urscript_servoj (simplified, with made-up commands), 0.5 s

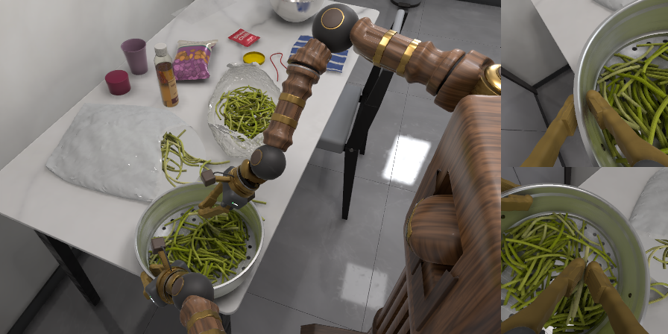R joints 100 32 47 106 -150 -44 -80, 559 -147 115, 65 14 -75, 22 -98 1, 2. L joints 76 16 71 70 34 26 65, 643 10 67, 64 -40 -66, -53 -85 1, 7. Torso joints 416. Camera 352 381 880, 13 -66 -74, -98 -19 0
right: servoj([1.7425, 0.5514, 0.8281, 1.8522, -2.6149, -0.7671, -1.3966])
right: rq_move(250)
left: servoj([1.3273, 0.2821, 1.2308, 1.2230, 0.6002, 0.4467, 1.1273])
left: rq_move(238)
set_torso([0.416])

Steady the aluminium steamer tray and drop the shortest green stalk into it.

right: servoj([1.6134, 0.4703, 0.8456, 1.7250, -2.7166, -0.7294, -1.3565])
right: rq_move(255)
left: servoj([1.3278, 0.2783, 1.2285, 1.2210, 0.5992, 0.4532, 1.1258])
left: rq_move(239)
